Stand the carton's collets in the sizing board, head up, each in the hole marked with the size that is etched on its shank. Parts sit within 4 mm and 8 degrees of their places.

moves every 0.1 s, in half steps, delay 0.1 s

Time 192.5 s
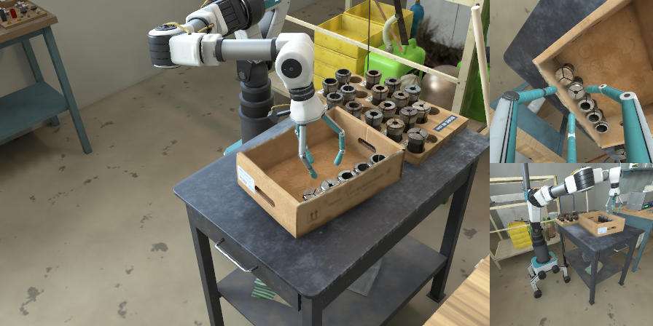C539 R530710503521597490547499588068t500460699i535520699m466520700e438646562

R476526476
R492516493
hold
hold
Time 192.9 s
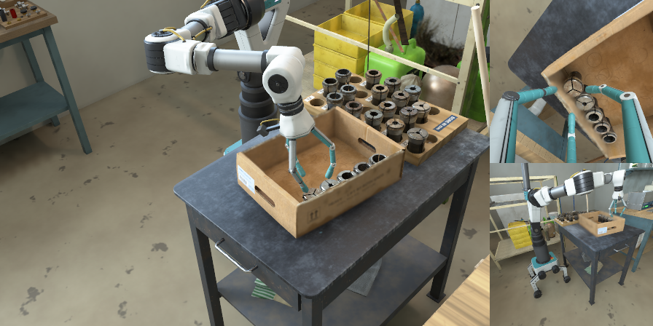C539 R527714499522597489547499588068t500460699i535520699m466520700e436648562

hold
hold
R500506503
R500518503
R500540503e500510497
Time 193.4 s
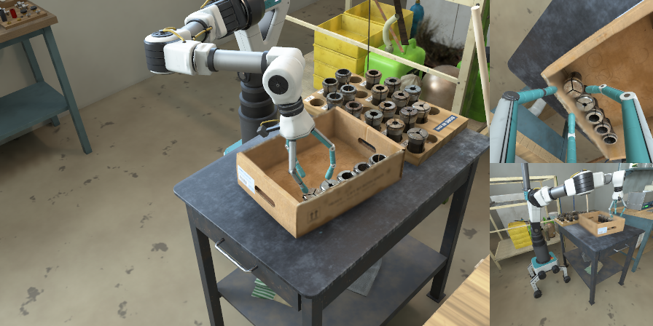C539 R527716499522597489547499588068t500460699i535520699m466520700e436649562

R501556504e500516497
R501558504e500518497
R499552506e502518496
R498540504
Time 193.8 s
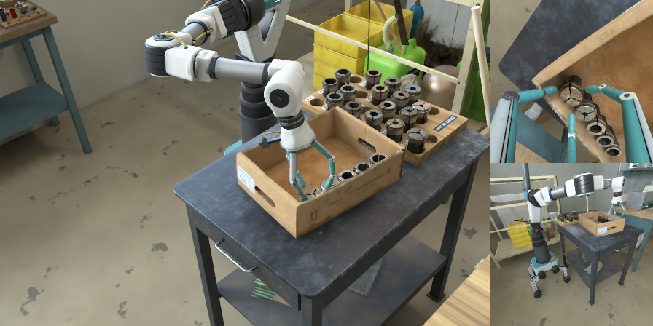C539 R527725500522597489547499588068t500460699i535520699m466520700e436651561

R498532504t500502500i498499500m501499500
R501522502t500504500i495497500m506496499
R500514503t500502500i498499500m501499500
Rt500504499i495497499m506496499
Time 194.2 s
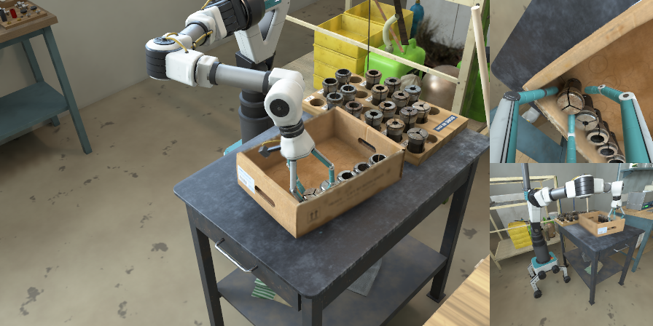C539 R527730500522597489547499588062t500463699i532518699m467518699e436653561

Rt500499500i501501500m500501500
hold
Rt500501501i499499501m500501500
Rt500504500i496498500
hold
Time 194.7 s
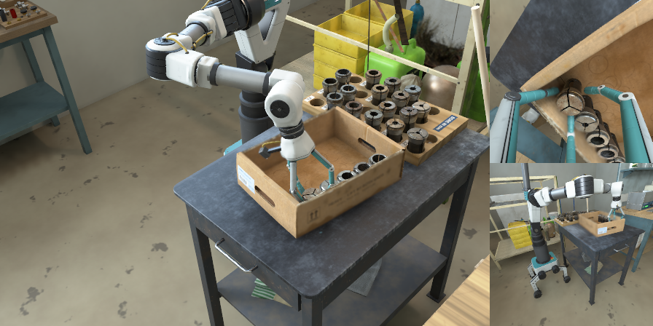C539 R527731500522597489547500588060t500465699i531518700m467518699e436653561

Ri497498499m506498499
Rt500507498i490494497m514493497
Rt500515496i481489494m523488494
R500494503t500518495i478487493m526485492
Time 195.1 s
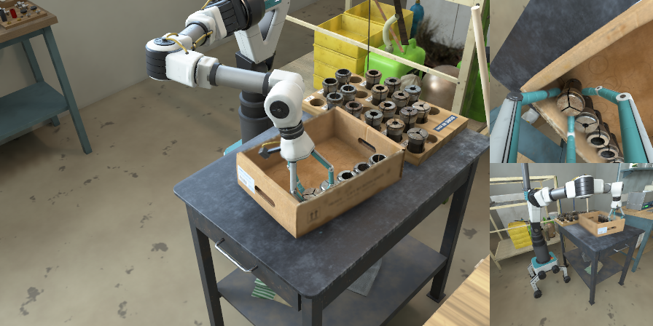C539 R527731500522597489547499588051t500469698i525514698m470517699e436653561

R500482503i479488494
R500466503m524485493
R500434503
R501404504i478489493
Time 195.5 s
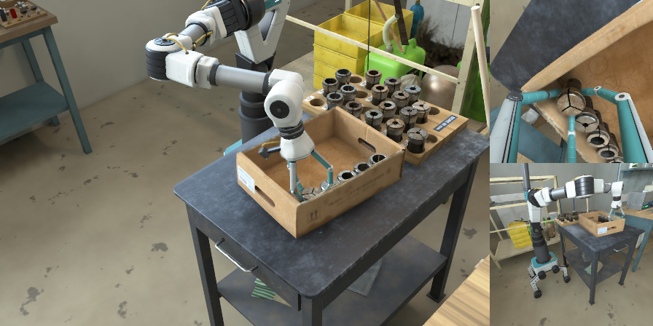C539 R527729499522597490547499588049t500470698i525513698m472517699e435652561

R501376504
R505366506498502501500e518454504
R522370521501508502500e528448503
R544384539501514502500i477490492m522484493e537450501
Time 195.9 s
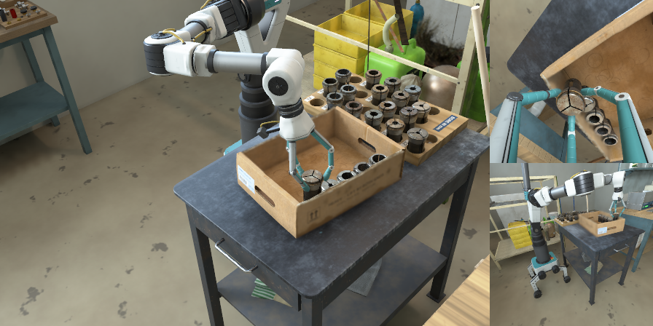C539 R527710500522597489548499588049t500470698i525513698m472517699e437645562

R573416560501522502500e552456497
R593444572500528503500e560464496
R604468583501530502500e567468495
R607482586501532502500e574466497
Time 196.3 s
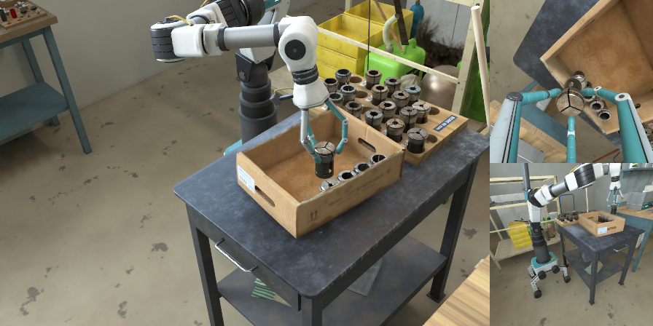C539 R540697509519597487559499581049t500470698i524514698m471516699e447638562

R607490586500532500500e578466499
R607492586500532500500e585468501
R608494585502530499500e592472503
R610494587502530499500e600474507
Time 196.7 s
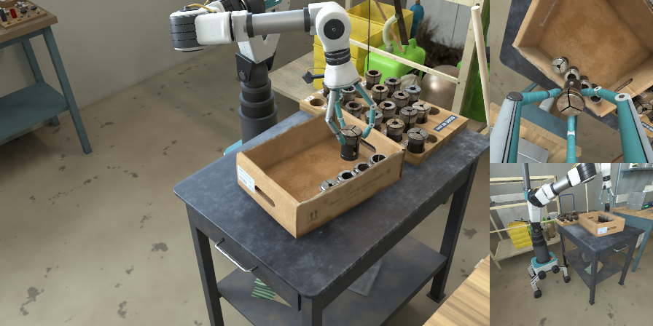C539 R558696523515597484573500568049t500470698i524514698m471516699e461631562

R608494585503530500500e607476512
R607492586500532500500e611478517
R606492585500532500500e611478524
R607494586502530499500e613480530
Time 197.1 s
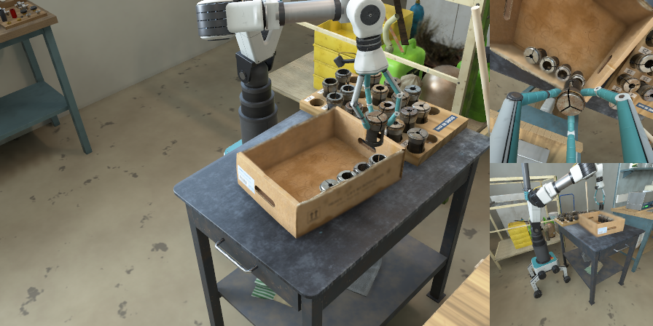C539 R577696537512598482585500553049t500470698i524514698m471516699e480627565

R608494585502530499500
R608494585502530499500t500516496i479489493m523484493
R608494585502532499500e621496550
R607494586502530499500e624498557
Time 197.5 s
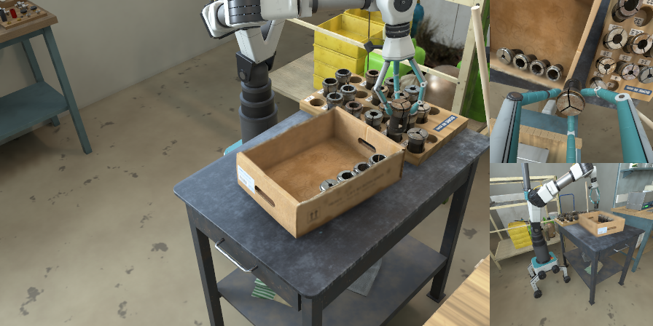C539 R596696550508598481593499537049t500470698i524514698m471516699e500624572

R606496585500528500500e622506564
R604500583500524500500e620516568
R594512576500518500500e607526564
R578520563e589526554
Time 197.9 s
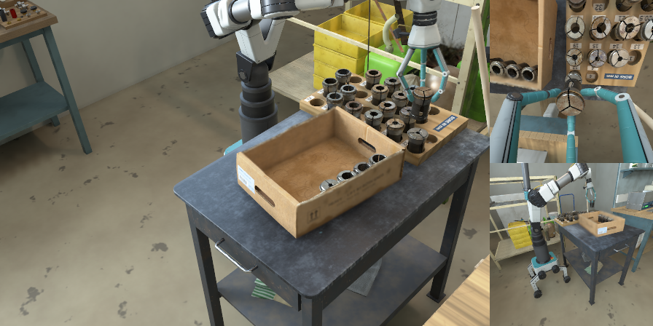C539 R614697564504598481598499521049t500470698i524514698m471516699e521626583

R549524543499506498500e555524533
R524518524e530518515
R507512509e517512505
hold
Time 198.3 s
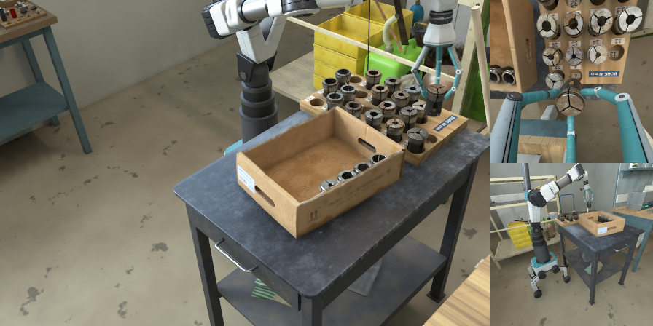C539 R623702571504598481599500517049t500470698i524514698m471516699e527628588

hold
hold
hold
hold
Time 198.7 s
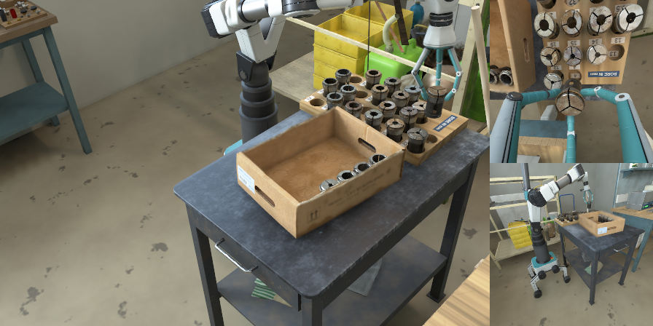C539 R623702571504598481599499517049t500470698i524514698m471516699e527628588

R498492504500500500500
hold
hold
hold
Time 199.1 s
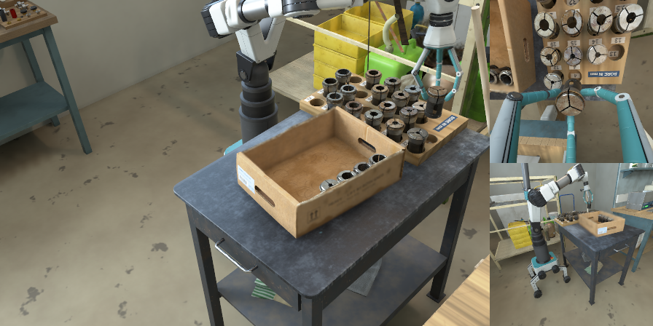C539 R623702571504598481599499517049t500470698i524514698m471516699e527628588

hold
hold
R497494505i479488493m522483493
hold
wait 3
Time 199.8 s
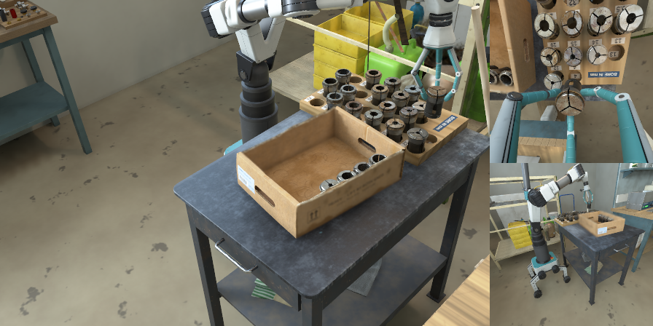C539 R623702571504598481599499517049t500470698i524514698m470515699e527628587

R499508506
R498528507497500500500
R497562510496500498500
R497586510492498496500e498534481
R497592510e499536483
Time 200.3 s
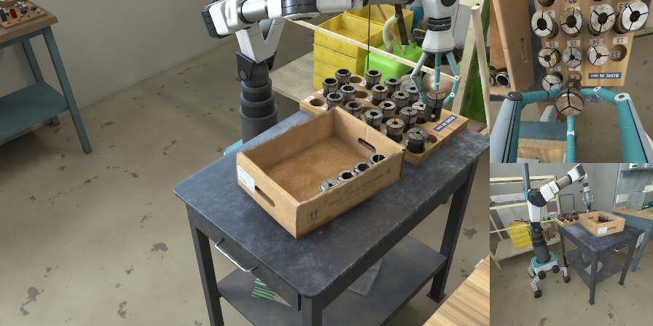C539 R623709571505598480599499517049t500470698i524514698m470515699e527632585

R498580507e507534489
R498562504i480488493m523485493e507532492
R500550503e505530493
R498538504e506526495
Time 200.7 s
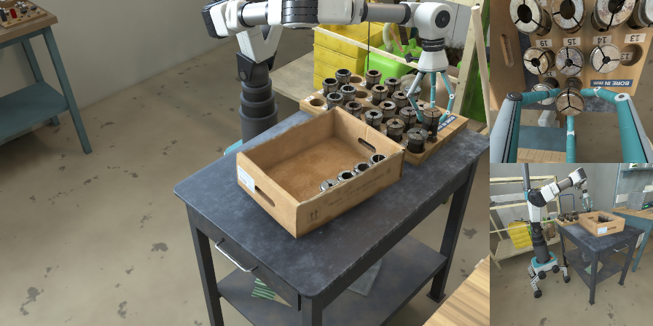C539 R623724572506597477598498518049t500469698i524513698m470515699e527636584

R497536505e508524497
R498522504e506518498
Re506510501
hold
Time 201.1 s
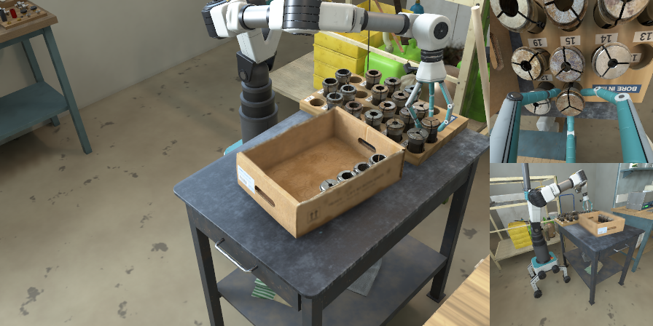C539 R623730572506597477598498518048t500470698i524514698m470515699e528639583

R498494504
hold
hold
R498496504500502500500t500508499i490493497m512492497
R498494504t500501500i500500501m500500501
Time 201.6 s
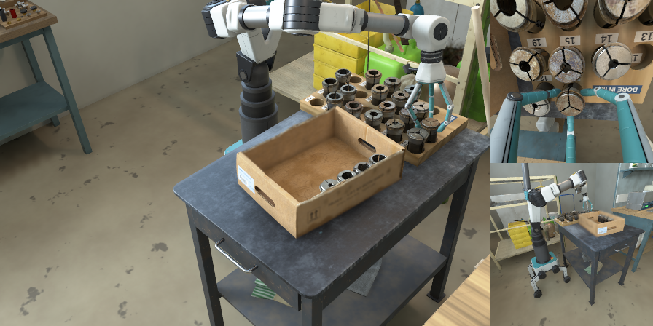C539 R623730572506597477598498518048t500470698i524514698m470515699e528639583

R498484504t500499500i501501500m499500500
R498468504t500499500i501501500m499500500
R500440503t500498500i501501499m499500499
R497416500t500501499i499499499m502499499e492466509
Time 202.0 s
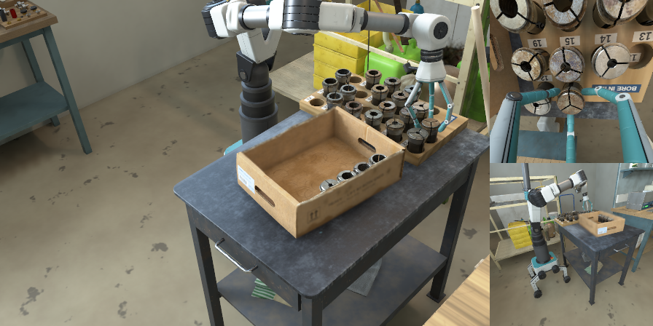C539 R623727572506597477599498517055t500467699i527515699m467517700e527637583

R482400486500496500500t500495500i505503500m496503500e473454498
R460402473500490500500t500494501i508504501m497503501
R431422452500480500500t500494501i507504501
R411450436500474500500t500497501m500501500
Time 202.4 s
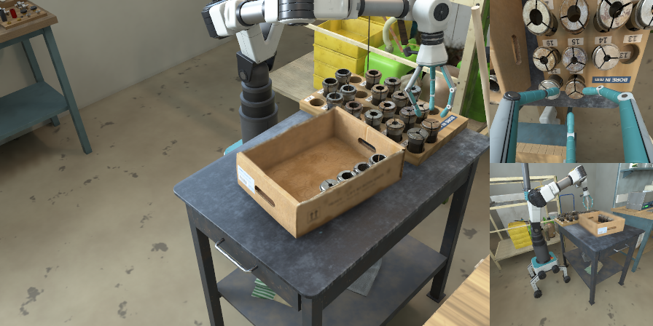C539 R619712569507597478598497521064t500462699i533518699m465519700e519629581

R398472426500468500500i502501500e388486436
R395488422498466501500
R395492422498466501500m500501500
R393500424498466501500
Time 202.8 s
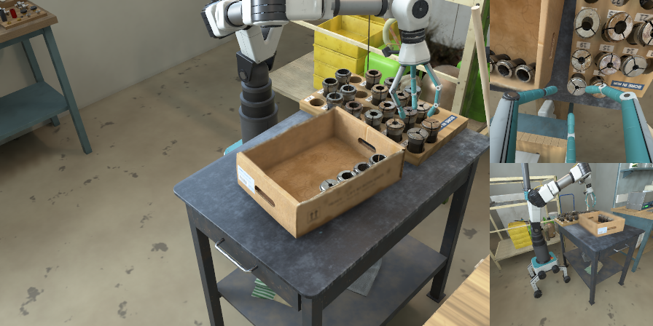C539 R602707556512597479592497539068t500460700i535520699m465520699e499627570

R394500421501466502500e386520456
R395498422500466500500e385520464
R395496422498466501500e388522471
R395496422498466501500e393530475
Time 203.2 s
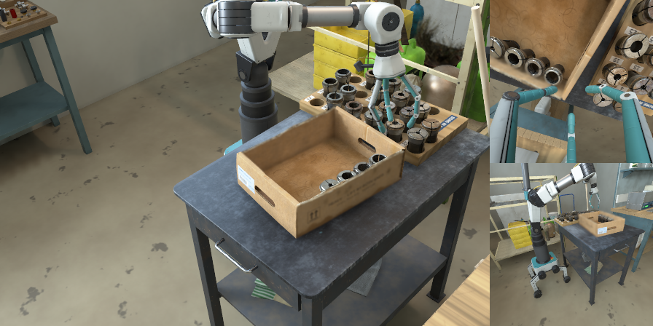C539 R584707542516597482582497557068t500460700i535520699m465520699e478631563

R395496422498466501500e395532481
R395498422500466500500e400530487
R394498421498464501500
R394498421498464501500
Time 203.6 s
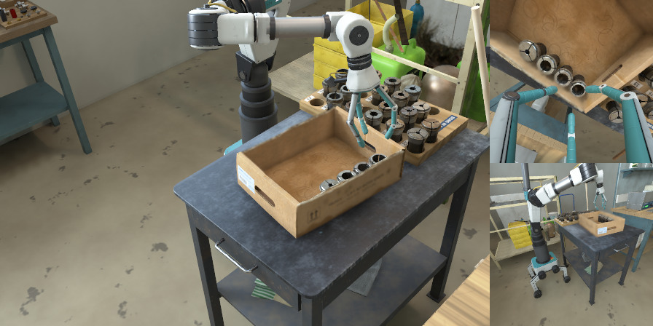C539 R566707528519597485569498572068t500460700i535520699m465520699e460635561

R395502422498466501500
R399510424500472500500e427536502
R408520432500480500500e444530501
R425528444498486501500e456528502
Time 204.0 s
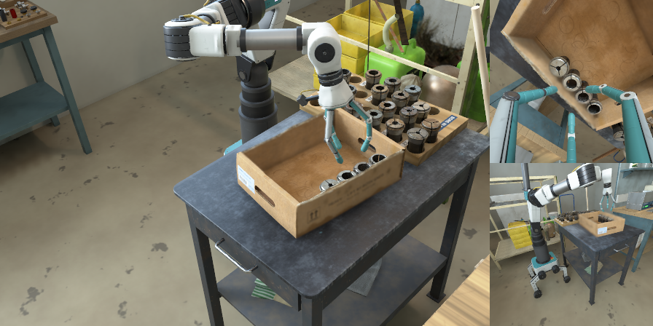C539 R548709515522597489554498584068t500460700i535520699m465520699e446641561

R451528465e473522501
R475526484
R492514496
hold
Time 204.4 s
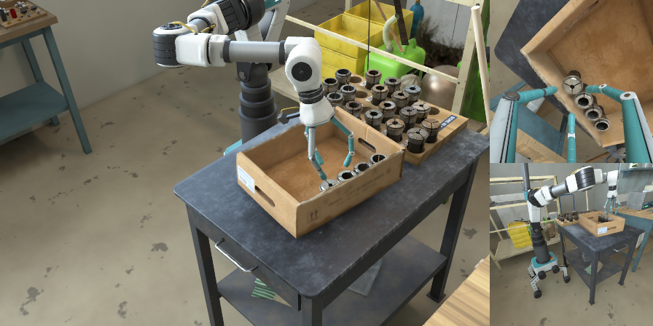C539 R539714508522597489550498587068t500460700i535520699m465520699e442644561

R500498503
hold
hold
hold
R501508504
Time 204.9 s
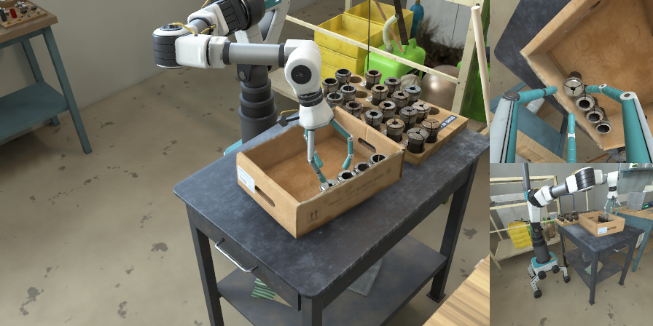C539 R539714508522597489550499587068t500460700i535520699m465520699e442644561

R499520506
R498542504502502499500
R498558504502504499500
R500564503
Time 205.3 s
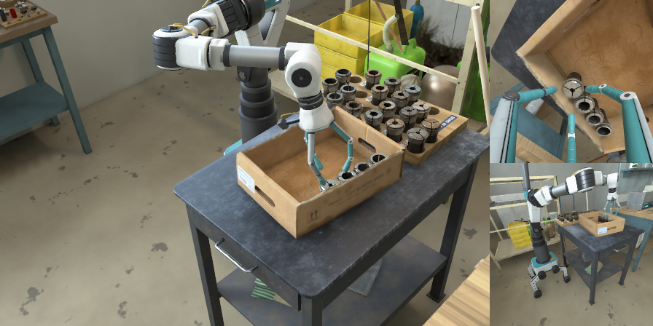C539 R539719509522597489550498586068t500460700i535520699m465520699e442647560

R500558503e502518496
R500544503
R500532503t500502500i498499500m502499500
R500520503t500504499i495497499m505497499
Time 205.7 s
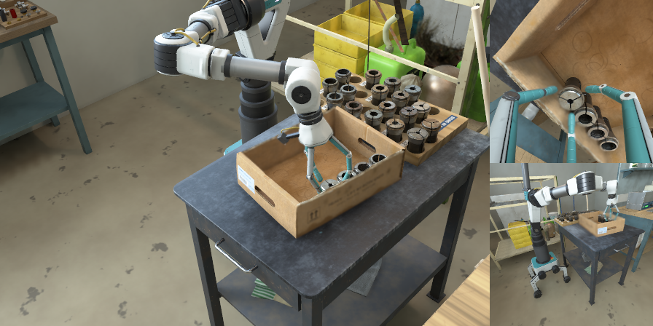C539 R539729509522597489552498586068t500460700i535520699m465520699e442649560

R500514503t500502500i498499500m501499500
Rt500503500i496498500m506497500
Rt500499501i501501501m501500501
R500498503t500499500m502500500
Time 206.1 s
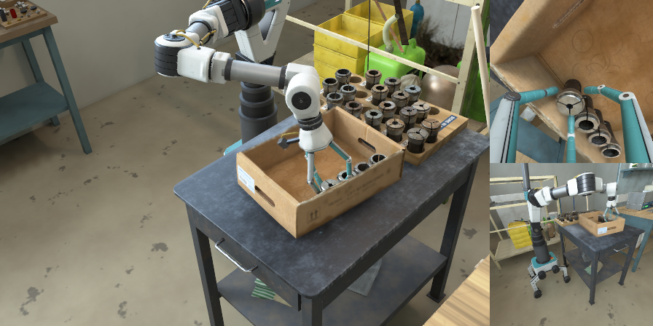C539 R539732508522597489552498586061t500464699i531518699m466519700e442650560

Rt500503500i498499500
Rt500503499m504498499
Rt500509498i488493497m513493497
Rt500515497i481489495m522488495
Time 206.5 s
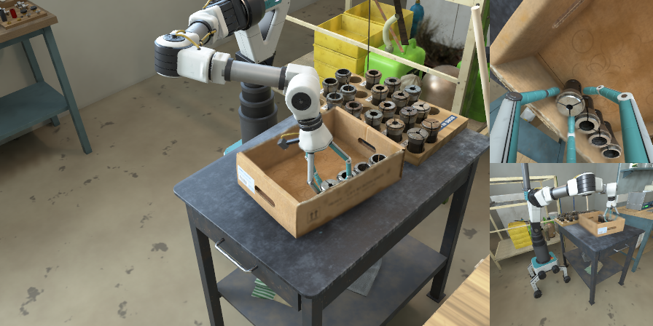C539 R539732508522597489552498586055t500467699i527516699m467518699e442650560

Rt500519495i477487493m527485492
Ri480489494m524485493
R500494503t500516496
R501482504m523484493
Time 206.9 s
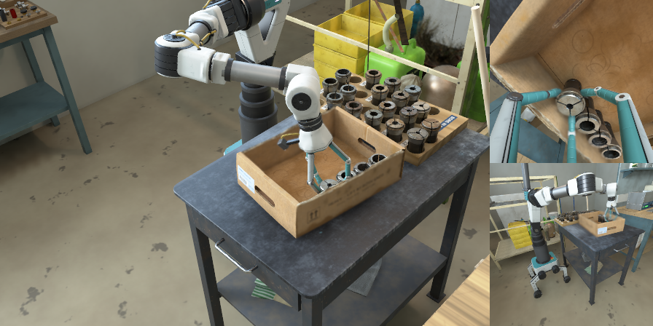C539 R539732508522597490552498586049t500470698i524514698m471518699e442650560

R501464504
R501430504t500516496
R500398503e504468505
R501370504e506458508
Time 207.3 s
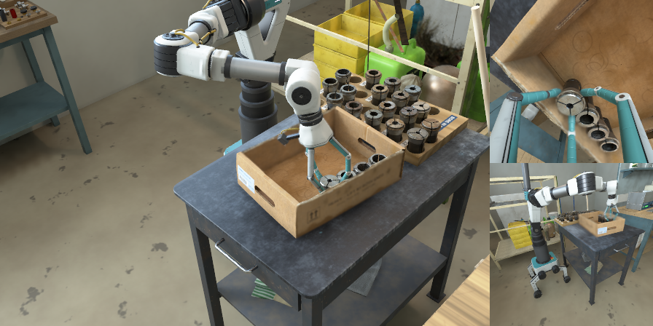C539 R539724508522597490552497586049t500470698i524514698m471518699e442648560

R505360509498502501500e515456506
R524370530500508503500e525456506
R548390554501514502500e537456504
R571422579501520502500m522483493e551454503
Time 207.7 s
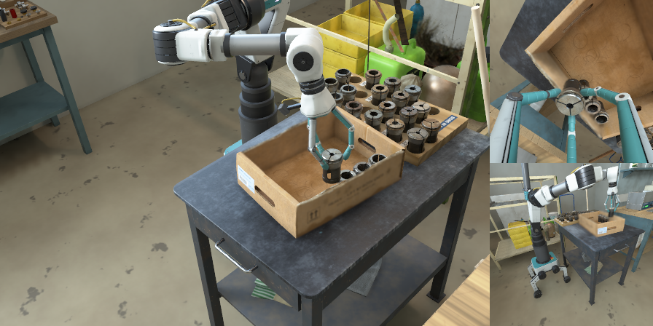C539 R542702512521597489555498584049t500470698i524514698m471518699e445640561

R587450597500524500500e558458502
R595476603501526502500e568462502
R597488607501526502500e574468503
R596492608501526502500e581470505
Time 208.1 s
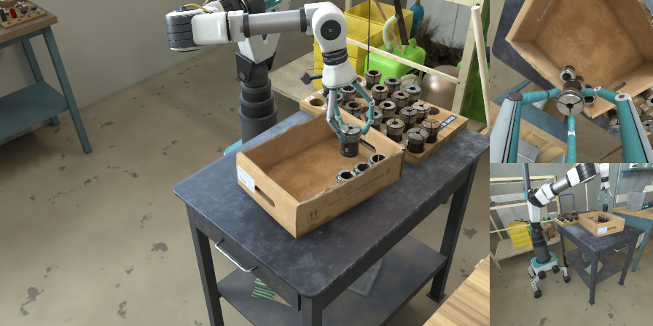C539 R558697528518597486567498575049t500470698i524514698m471517699e456632562

R596494608500526500500e589468509
R596492605500528500500e592468513
R595492606502528499500e596468518
R595492606502528499500e601474522
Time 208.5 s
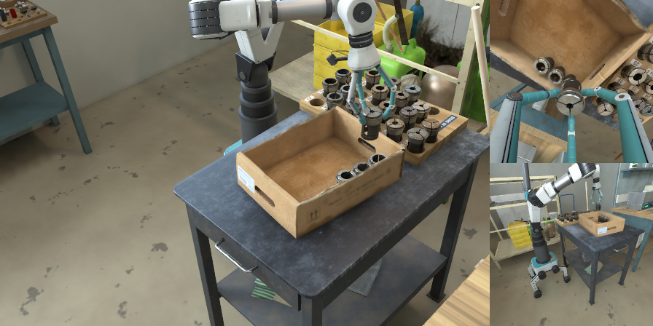C539 R575697545515598484578498563049t500470698i524514698m471517699e472626564

R596494605503528500500m522482493e608474529
R596494605503526500500e610476535
R596494605502526499500e613476543
R595494606500526500500e611480550
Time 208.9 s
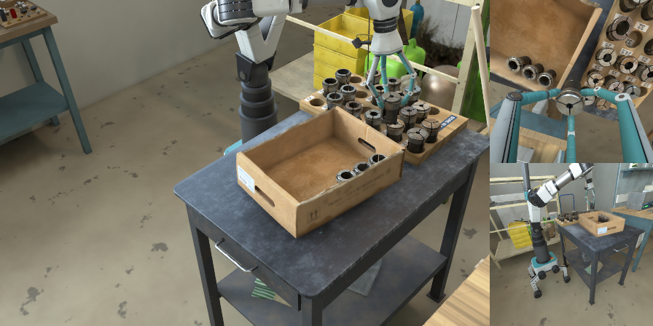C539 R591697563512598483587498549049t500469698i524514698m470517699e491621570

R596494605500528500500e616488556
R596494608502528499500e614494560
R597494607502526499500e617500568
R595492606502526499500e615504574
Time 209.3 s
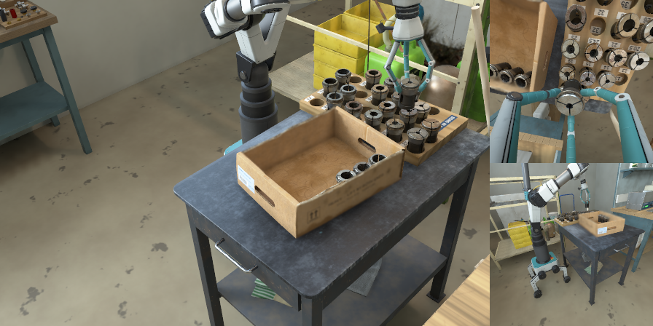C539 R608697581508598482594498534049t500469698i524514698m470516699e511618581

R595494606500526500500e611510583
R595496603502524499500e608514588
R592502603502520499500e605524590
R585510594502514499500e595530588
